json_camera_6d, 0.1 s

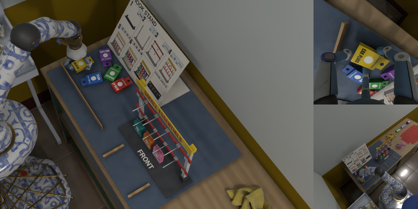R -352 -183 1949, -3 48 88, 84 -46 28, 57, tips 0 -36 146, 33 19 146, -31 18 147. Base. Camera 1674, 5 -48 -87
{"arm": {"position": [-0.352, -0.183, 1.949], "rotation": [-0.539, -0.748, 0.387, 0.842, -0.460, 0.284], "gripper": 0.057, "thumb": [0.000, -0.036, 0.146], "index": [0.033, 0.019, 0.146], "middle": [-0.031, 0.018, 0.147]}, "base": [0.000, 0.000, 0.000]}

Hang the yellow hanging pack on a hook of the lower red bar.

{"arm": {"position": [-0.341, -0.176, 1.918], "rotation": [-0.540, -0.740, 0.401, 0.842, -0.463, 0.279], "gripper": 0.043, "thumb": [0.000, -0.033, 0.146], "index": [0.027, 0.016, 0.145], "middle": [-0.026, 0.016, 0.145]}, "base": [0.000, 0.000, 0.000]}
